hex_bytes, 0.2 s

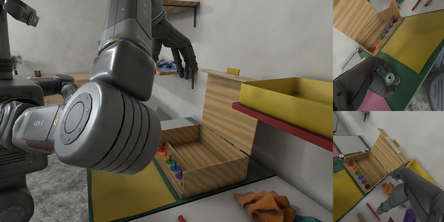R 3 85 527, 0 100 0, 74 0 67, 96, tips 15 -12 123, 21 106 124, 4 106 125, -13 107 122, -28 104 102. L -283 444 797, 0 100 0, -100 0 6, 44, tips 15 -18 124, 23 -77 125, 6 -78 125, -10 -40 66, -21 -39 59. Base. Camera 492, 0 32 95, 100 1 0

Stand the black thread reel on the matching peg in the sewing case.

8008008008008008000008008008008008008008008008008008008008008008008008038518008008007E280080080080080080080080D806800800800800800800800800800
